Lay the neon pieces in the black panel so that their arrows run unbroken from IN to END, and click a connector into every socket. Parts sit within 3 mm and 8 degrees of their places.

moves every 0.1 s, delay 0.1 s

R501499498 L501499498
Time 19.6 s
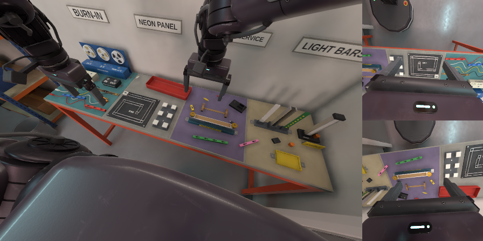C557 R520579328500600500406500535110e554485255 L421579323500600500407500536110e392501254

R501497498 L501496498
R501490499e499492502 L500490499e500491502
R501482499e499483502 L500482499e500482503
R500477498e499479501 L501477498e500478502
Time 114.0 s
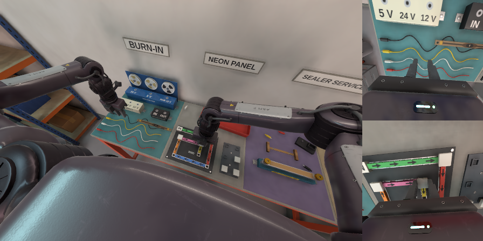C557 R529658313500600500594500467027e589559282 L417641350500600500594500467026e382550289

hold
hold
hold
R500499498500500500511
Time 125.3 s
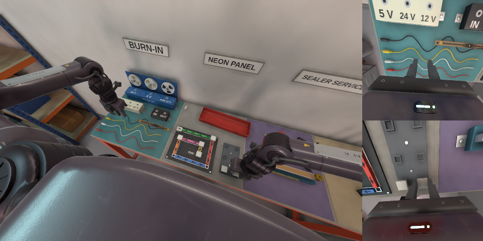C557 R566658276500600500594500467027e623552246 L417641350500600500594500467026e381550289

R501492498
R500484499
R499478500
R497482499
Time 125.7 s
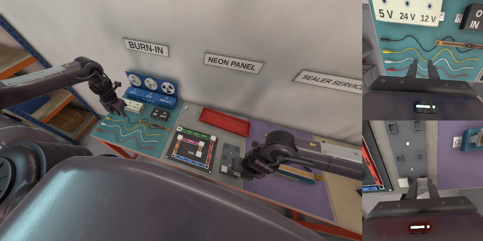C557 R566653275500600500594500467027e624550244 L417641350500600500594500467026e381550289

R492489500
R479495504
R466498507e479501540
R454500510e469504551
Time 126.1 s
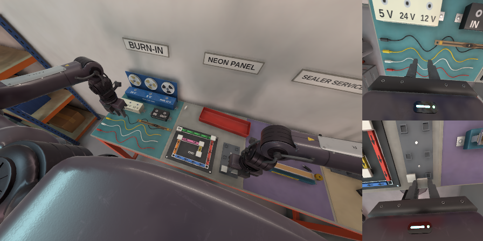C557 R559648277500600500594500467027e621548249 L416641350500600500594500467026e381550289

R447500511e462507552
R450500509e462507544
R460500507e468506532
R476502504e479506518
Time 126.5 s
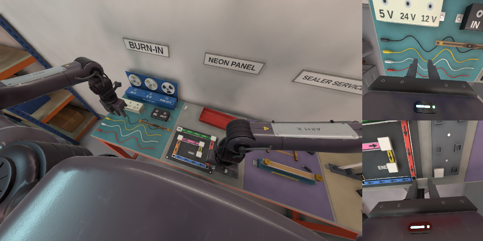C557 R538649282501600500594499467027e606551270 L417642349500600500594500467026e382550288

R489505500e490504509
R497510499
R500515500
R500512500
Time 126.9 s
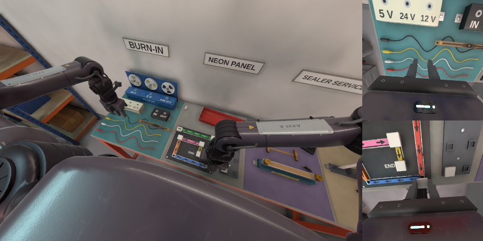C557 R533652283501600500594499467027e600553276 L417641349500600500594500467026e382550289

R500507499
hold
hold
hold
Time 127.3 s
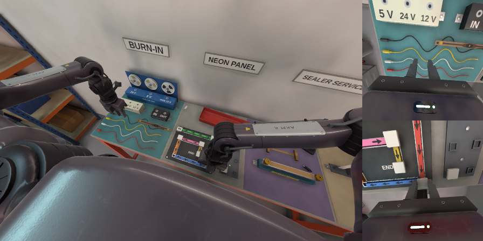C557 R533655283501600500594499467027e599555276 L417641349500600500594500467026e382550289

R502503499
R502505499500499501500
R501505498
R500504498
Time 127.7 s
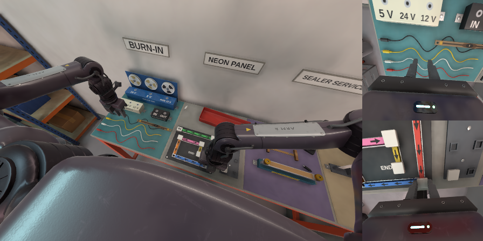C557 R533657283500600500595500468027e600556275 L417641349500600500594500467026e382550289

R501504498
hold
hold
hold
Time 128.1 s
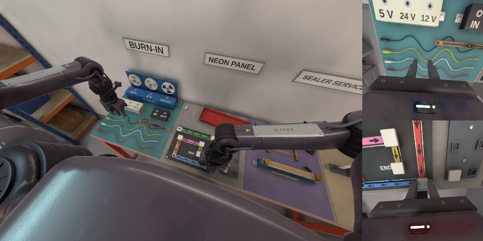C557 R533658283499600500595501468027e600557275 L417641349500600500594500467026e382550289

R501504499
R501507499
R501511499
R501514498
R501513498
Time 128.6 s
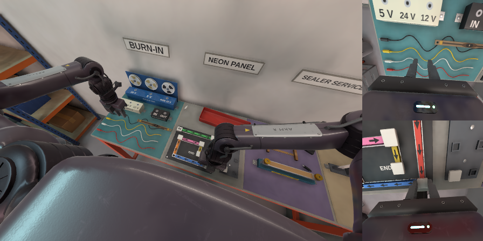C557 R533658284500600500595501468027e600557276 L417641350500600500594500467026e382550290

R501510498500501500500
R501505498
R502500498
R501499498
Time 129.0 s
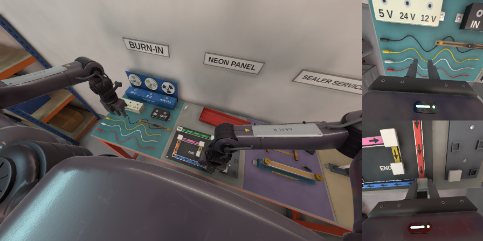C557 R533658283499600500595501468027e600557275 L417641350500600500594500467026e382550289

hold
hold
hold
R501499498500500500511
hold
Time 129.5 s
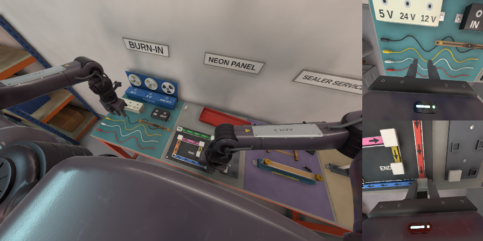C557 R533658283499600501595501468027e600557275 L417641349500600500594500467026e382550289

hold
hold
hold
hold
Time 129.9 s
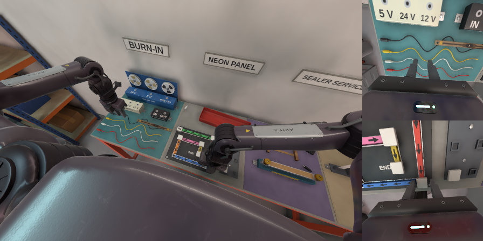C557 R533658283500600500595501468038e600557275 L417641349500600500594500467026e382550289

R500499500
R500495500
R501492499500500500504
R505491498
R510492497
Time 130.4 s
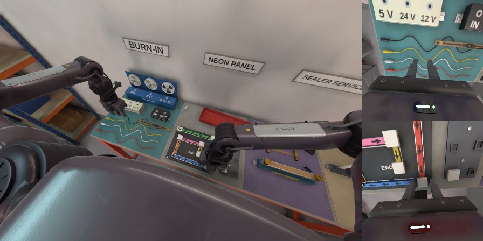C557 R533656283500600500595501468038e600556275 L417641349500600500594500467026e382550289

R521495495
R533498494
R538500493
R536500493e525492472
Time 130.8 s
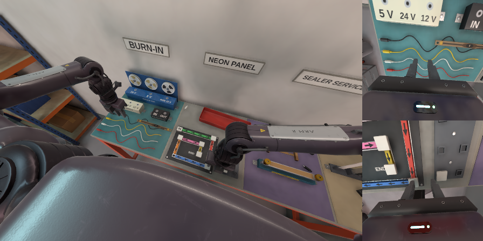C557 R542654282500600500595500468042e608553268 L417641349500600500594500467026e382550289

R525500495500501500500e517493481
R513500497
R505502499
R502504499
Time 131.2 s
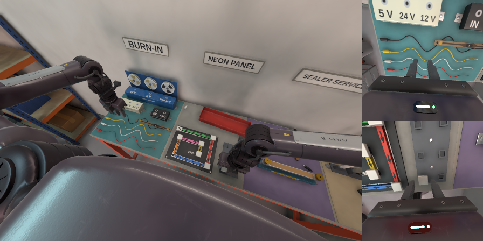C557 R553653280499600500594501467042e616550259 L416640350500600500594500467026e381550289

hold
hold
hold
hold
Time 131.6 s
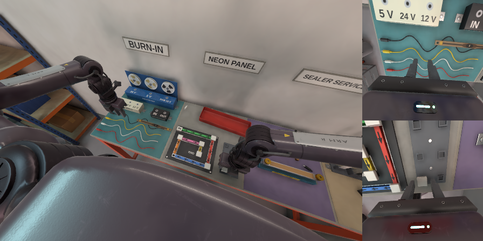C557 R554654280499600500594501467042e616550258 L417640349500600500594500467026e381550289

R500503499
R500505499
R500506499
R500506499500499499475
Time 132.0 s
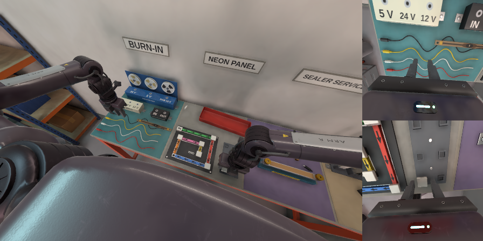C557 R554655280499600500594501467042e616551259 L417640349500600500594500467026e381550289

R501504498
hold
hold
hold
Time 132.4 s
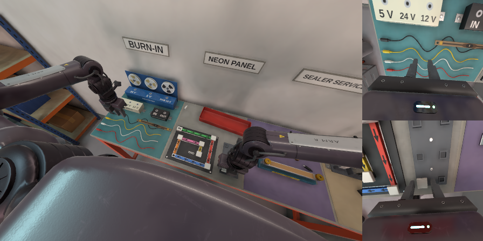C557 R554657280500600500595500468042e615552260 L417640349500600500594500467026e381550289

hold
hold
hold
R500499499
R500496499
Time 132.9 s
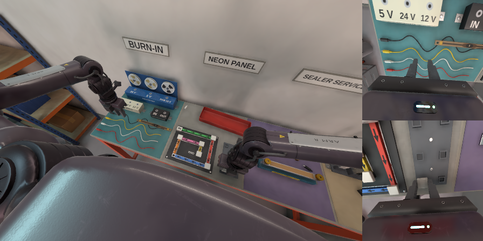C557 R554657280500600500595500468027e615552260 L417640349500600500594500467026e381550289

R500492499
R501484499
R500478499
R497482500
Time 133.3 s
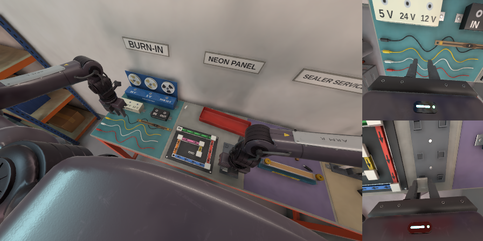C557 R553652280500600500595500468027e616550259 L417640349500600500594500467026e381550289

R491489501
R477495506
R463499510e470504535
R450500513e459506542
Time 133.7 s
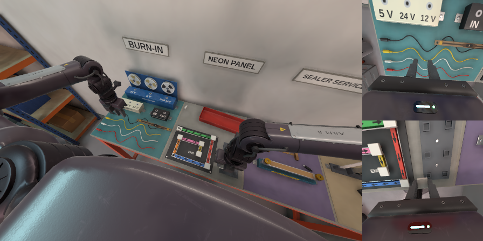C557 R546648282500600500595500468027e612548264 L416640350500600500594500467026e381550289

R442500515e451506542
R440499515501500501500
R440499515e443500530 Le501500502
R441499515e439494526
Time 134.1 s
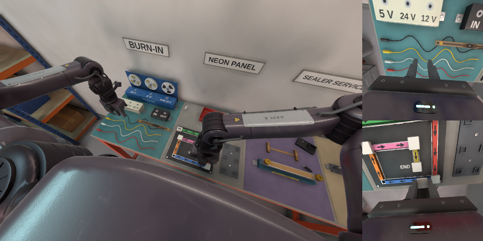C557 R521649289500600500595500467027e591551281 L417641349500600500594500467026e382550288

R442499515e440498519
R448499513
R457500510
R473502506
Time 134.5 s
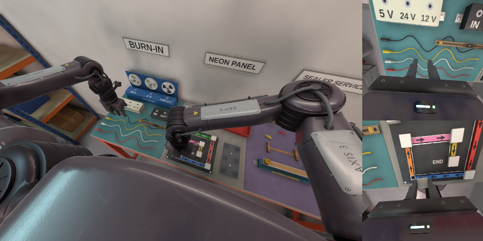C557 R497648296500600500595500468027e566551290 L417641349500600500594500467026e382550288

R488504502
R497510500
R500515500e498514499
R501512499
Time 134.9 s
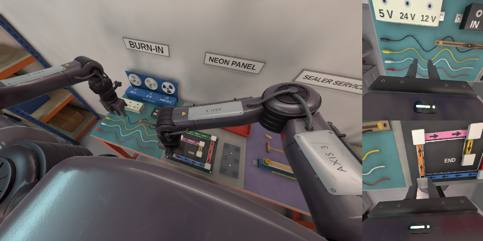C557 R491652298500600501595500468027e558553291 L417641349500600500594500467026e382550289

R501507499
hold
hold
hold
hold
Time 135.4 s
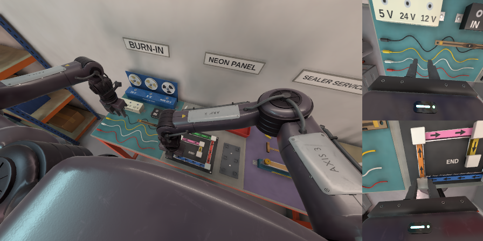C557 R491655298500600501595500468027e558557290 L417641349500600500594500467026e382550289

R501502498500501500500
R501505498499501500500
R501506498
R501504498
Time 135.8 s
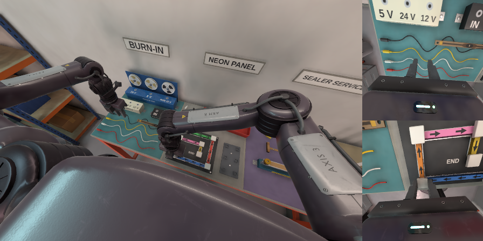C557 R491657297500600500594500467027e558558290 L417641349500600500594500467026e382550289

R501502498
hold
hold
R501503499
R501507499
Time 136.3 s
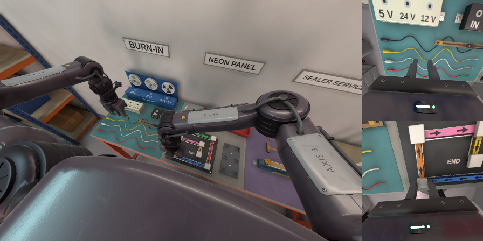C557 R491658297500600500594500467027e558558290 L417641349500600500594500467026e382550289

R501511499
R501514499
R501512498
R501509498
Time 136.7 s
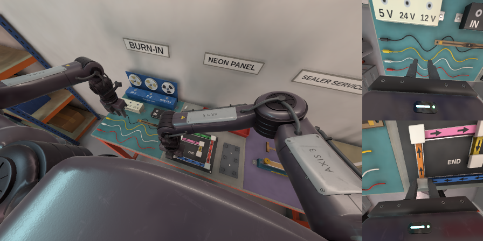C557 R490659299500600500594500467027e557559291 L417641350500600500594500467026e382550290

R501504498
R501499498
R501498498
hold
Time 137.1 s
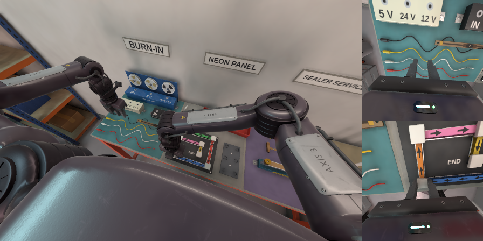C557 R491658297500600500594500467027e558559290 L417641349500600500594500467026e382550289

hold
hold
R501499498
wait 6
R501499499
R501499499500500500511
hold
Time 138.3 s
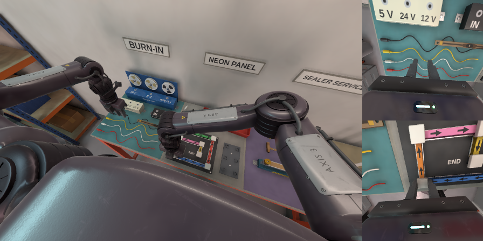C557 R491658298500600500594500467027e558559290 L417641349500600500594500467026e382550288

hold
hold
hold
hold
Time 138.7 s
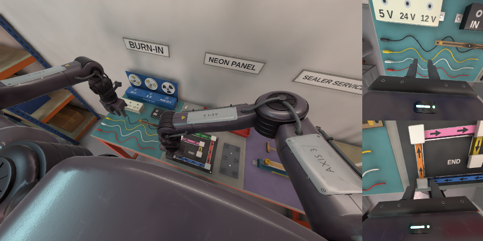C557 R491658298500600500594500467038e557559290 L417641349500600500594500467026e382550289

hold
R500497498
R501494498
R501486499
R500475499
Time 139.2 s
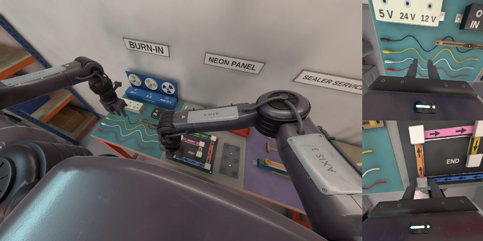C557 R491656297500600500594500467038e558558290 L417641349500600500594500467026e382550289

R502469497
R506469497e506474501
R516476493e510467499
R528486488e522470497
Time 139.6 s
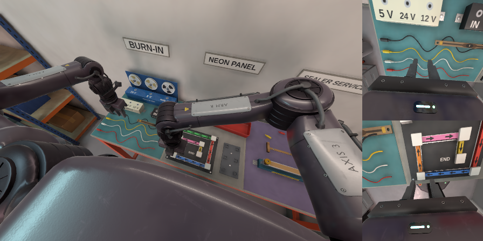C557 R493643297500600500594500467038e561550291 L417641349500600500594500467026e382550289

R541493484e535482493
R551498481e546491489
R556500479e551494484
R556499478e549493480
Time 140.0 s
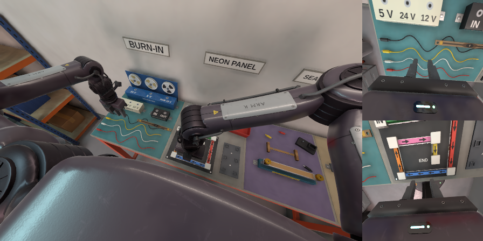C557 R512640290500600500594500467038e576540287 L417641349500600500594500467026e382550289

R556500477e549494475
R555500478e552500468
R555500478
R556500478
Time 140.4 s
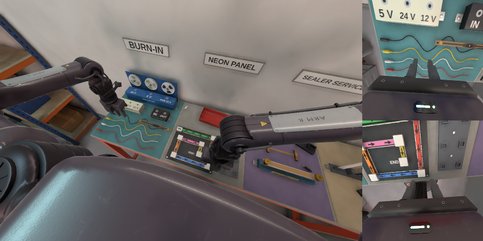C557 R537641280500600500594500467038e599539275 L417641349500600500594500467026e382550289

R557500478
R557500478
R551499481
R542499483e524511441
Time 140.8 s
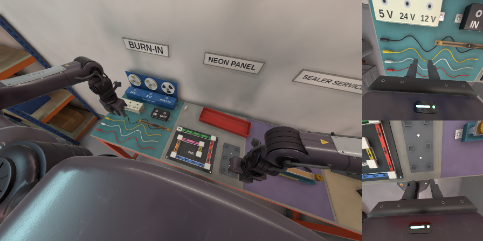C557 R561641271500600500594500467038e620538250 L417641349500600500594500467026e381550289

R530500487
R517500493
R507500498
R502500499
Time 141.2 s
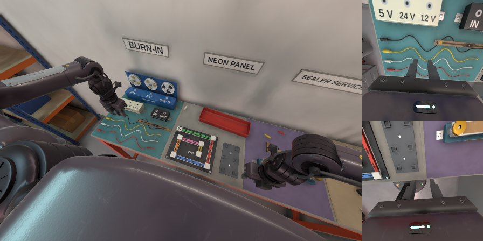C557 R572641267500600500594500467038e627542230 L416641350500600500594500467026e381550289

hold
hold
hold
hold
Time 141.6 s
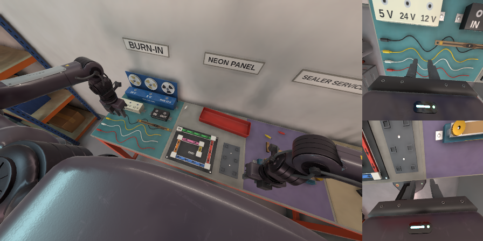C557 R572641267500600500594500467038e628542229 L417641350500600500594500467026e381550289

hold
hold
hold
hold
